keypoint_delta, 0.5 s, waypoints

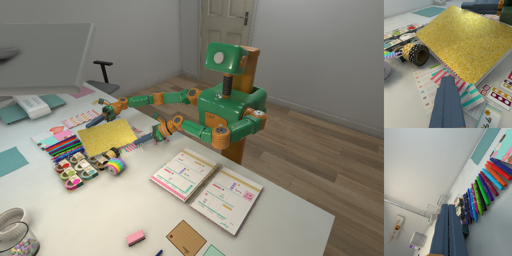R -487 550 796, -48 5 -88, -30 93 22, 0. L -259 607 745, -90 44 -5, -7 -2 100, 0. Camera 1375, 0 58 82, 100 0 0

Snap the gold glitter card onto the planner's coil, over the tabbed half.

R498499506500495500497504502 L493513505509516503508515503
